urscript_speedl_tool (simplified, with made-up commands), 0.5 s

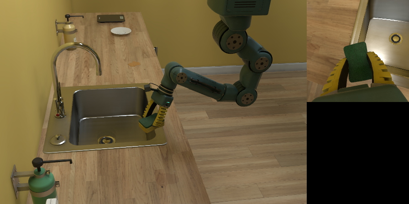R 11 830 1169, -39 88 -28, -58 0 82, 50. Base. Camera 1822, 1 53 85, 100 -2 0

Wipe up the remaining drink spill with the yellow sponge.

speedl(in_tool([0.000, 0.000, 0.000, 0.00, 0.00, 0.00]), a=5)
rq_move(123)
set_base([0.002, -0.286, 0.008])
